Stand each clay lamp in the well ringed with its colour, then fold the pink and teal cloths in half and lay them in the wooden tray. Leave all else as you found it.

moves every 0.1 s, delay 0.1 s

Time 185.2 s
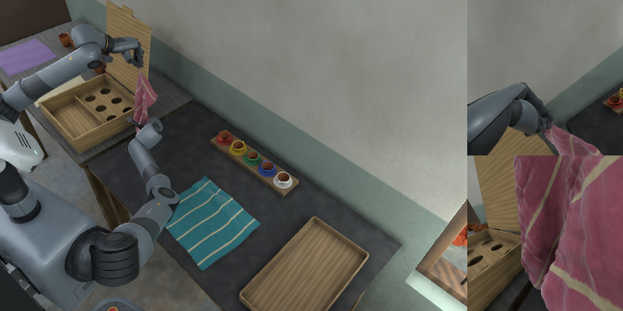C547 R406772546440570539554500584000t507547620i523537619m506557629r487547621e445732419 L414695547521595521432530433000t514460624i523453624m506452625r487453621e316696483

L500502499
hold
hold
hold
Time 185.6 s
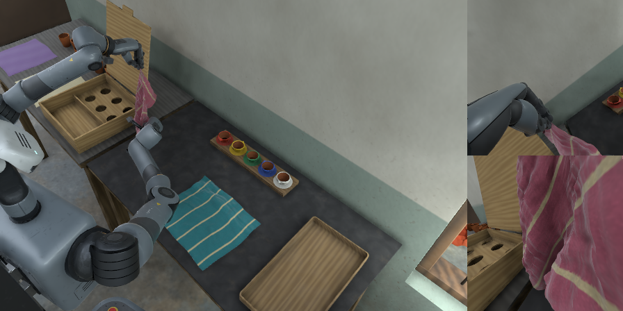C547 R406772546440570539554500584000t507547620i523537619m506557629r487547621e445732419 L414696547521595521432530433000t514460624i523453624m506452625r487453621e315697483

hold
L499498499
hold
hold
hold
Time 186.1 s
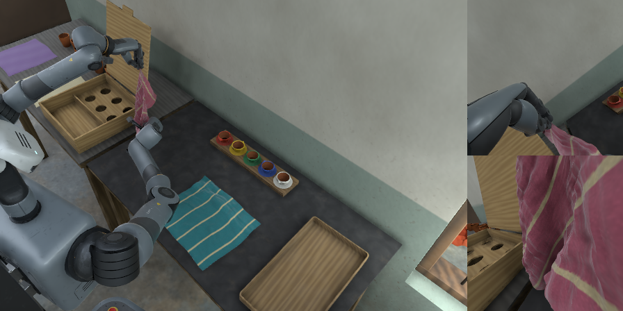C547 R406772546440570539554500584000t507547620i523537619m506557629r487547621e445732419 L414696547521596521432530433000t514460624i523453624m506452625r487453621e315697483

hold
R497500500
R495500500
R494499500e501497502
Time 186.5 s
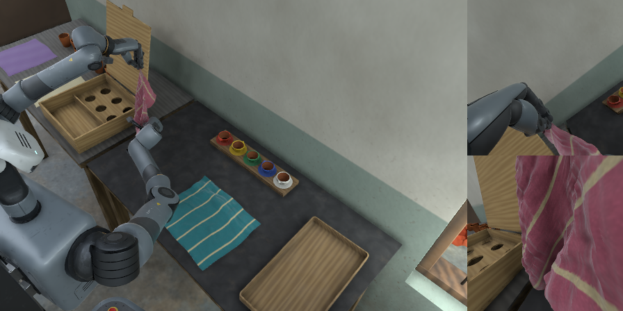C547 R406773546440570539554500584000t507547620i523537619m506557629r487547621e444732419 L414696547521596521432530433000t514460624i523453624m506452625r487453621e315697483

R494499499e502496502
R493499499e500496502
R492499499e499496502
R492499499e499497502
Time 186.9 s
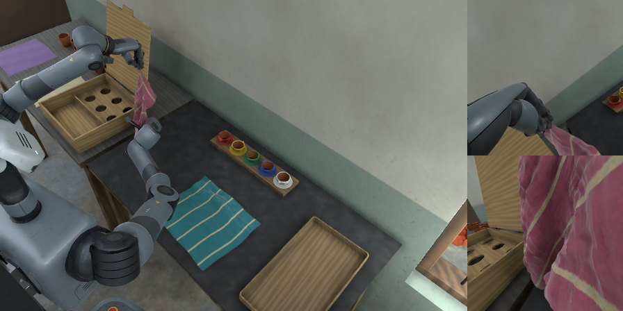C547 R405773546440570539555500584000t507547620i523537619m506557629r487548621e445730420 L415696547521596521432530433000t514460624i523453624m506452625r487453621e315697483

R491498499e499497502
R490498499e498497502
R489498499e497497502
R487498499e496496502
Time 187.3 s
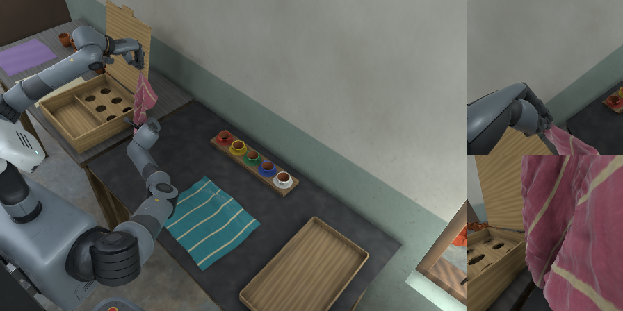C547 R404773546441570539555500584000t507547620i523537619m506557629r487548621e445729420 L415696547521596521432529433000t514460624i523453624m506452625r487453621e315697483

R487497499e496496502
R486497498e497496502 L497498498
R485497498e496497502
R484497498e496497503
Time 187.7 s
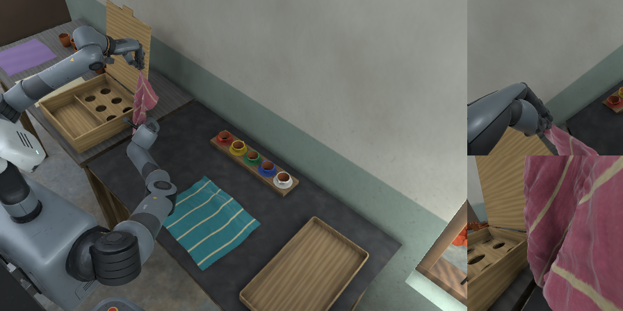C547 R403773546441571539555500583000t507547620i523537619m506558629r487548621e444727421 L415696547521596521432529433000t514460624i523453624m506452625r487453621e315697483

R482496498e495497503
R482496498r500494497e494497503
R480496498e494496503 L497497499
R479496498e494497503
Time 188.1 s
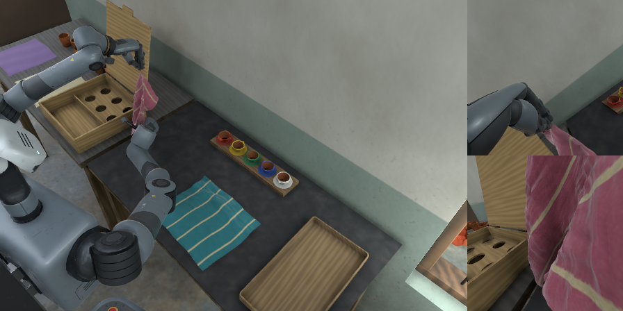C547 R402774547442571540556499583000t507547620i523537619m506558629r487548621e444726422 L415696547521596521432529433000t514460624i523453624m506452625r487453621e315697483

R479496498e493497502
R478495497e493497502
R476495496e493497503
R475496497e491497503
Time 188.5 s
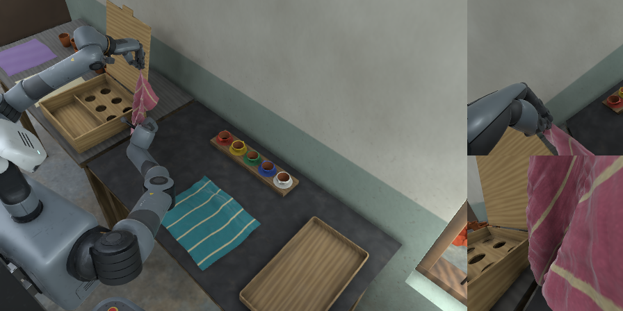C547 R401774547442571540556499583000t507548620i523537619m506558629r487547620e443724423 L415696547521596521432529433000t514460624i523453624m506452625r487453621e315697483

R474496497e491497502
R472495496e491497502 L495496498
R471495496e490498502
R470495496e489498502
